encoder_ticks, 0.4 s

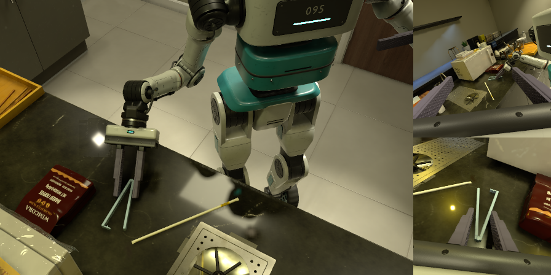R joints -24 3 55 133 -139 66 -18, 334 -532 18, 76 -30 -57, -37 -93 0, 36. L joints 33 39 -1 119 -57 74 -47, 372 93 346, 0 -100 -7, -97 2 -24, 128. Torso joints 401. Camera 893 -484 839, -63 18 -76, 27 96 1
1776,2078,2678,3562,466,2800,1845,36,2428,2494,2033,3405,1397,2895,1514,128,401

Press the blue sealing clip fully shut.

1775,2075,2677,3566,464,2799,1845,30,2428,2494,2033,3405,1397,2895,1514,128,401
